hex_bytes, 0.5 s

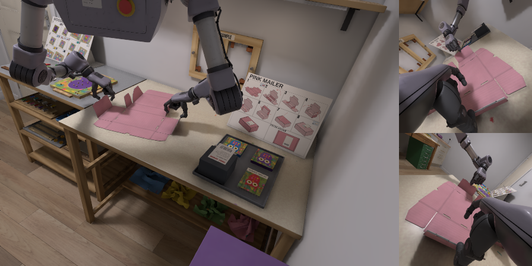R -51 601 1017, -16 99 5, -94 -17 31, 37, tips 15 11 113, 24 82 116, 5 44 74, -11 40 66, -27 38 60. L -411 601 1097, 16 99 -2, -98 17 11, 37, tips 15 -11 113, 24 -82 116, 5 -44 74, -11 -40 66, -27 -38 59. Base. Camera 676, 7 56 82, 99 -12 0

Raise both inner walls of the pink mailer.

8359DC88A56F803815A017F67E5820800800800800800800800800800800800800830623884A8680B7FEA0F7FC80F814800800800800800800800800800800800800800800800
